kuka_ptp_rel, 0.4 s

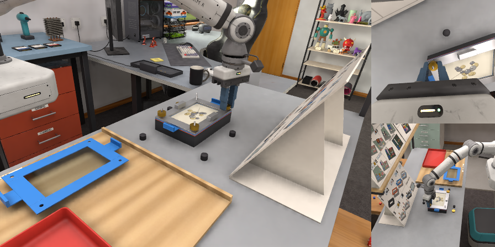R joints -38 65 52 0 64 58, 636 443 60, 0 0 -100, -35 -94 0, 22. Torso joints 569. Base. Camera 881 -238 369, -44 77 -47, 85 52 6

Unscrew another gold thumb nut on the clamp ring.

PTP_REL {A1 -0.05, A2 0.04, A3 -0.10, A4 -0.08, A5 -0.01, A6 -49.05}
GRIP(13.1)
